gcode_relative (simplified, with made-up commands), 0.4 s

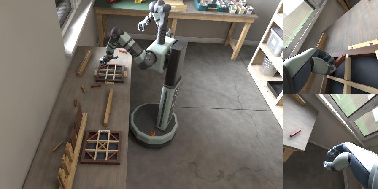R 424 -368 206, 0 0 -100, 100 0 0, 16, tips 13 25 104, 20 53 105, 5 54 105, -8 34 55. L 518 154 43, 7 -3 -100, -95 29 -7, 3, tips 12 -31 104, 20 -47 105, 5 -47 105, -8 -36 46. Base. Camera -519 1458 1277, 31 -65 -69, -87 -49 7

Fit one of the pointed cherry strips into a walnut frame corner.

T1 G91 G1 X0.0 Y0.0 Z0.0 A0.0 B0.0 C0.0 S16.3
T2 G91 G1 X0.0 Y-0.2 Z-8.5 A0.0 B0.0 C0.0 S0.0
